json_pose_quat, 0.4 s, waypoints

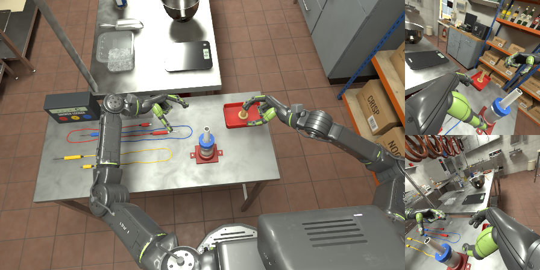R 498 -22 233, 1 83 -56, 100 -1 1, 47, tips 15 16 124, 24 77 125, 6 77 125, -10 40 66, -21 39 60. L 542 222 187, -44 -68 -58, -84 54 1, 95, tips 15 8 124, 24 -102 125, 6 -102 125, -10 -40 66, -21 -40 59. Base. Camera 66 168 995, 44 -3 -90, -10 -99 -1
{"right": {"position": [0.498, -0.022, 0.233], "rotation": [0.327, -0.627, -0.623, -0.335], "gripper": 0.047, "thumb": [0.015, 0.016, 0.124], "index": [0.024, 0.077, 0.125], "middle": [0.006, 0.077, 0.125], "ring": [-0.010, 0.040, 0.066], "little": [-0.021, 0.039, 0.060]}, "left": {"position": [0.542, 0.222, 0.187], "rotation": [0.404, 0.430, -0.778, 0.217], "gripper": 0.095, "thumb": [0.015, 0.008, 0.124], "index": [0.024, -0.102, 0.125], "middle": [0.006, -0.102, 0.125], "ring": [-0.010, -0.040, 0.066], "little": [-0.021, -0.040, 0.059]}, "base": [0.000, 0.000, 0.000]}

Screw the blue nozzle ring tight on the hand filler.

{"done": true}
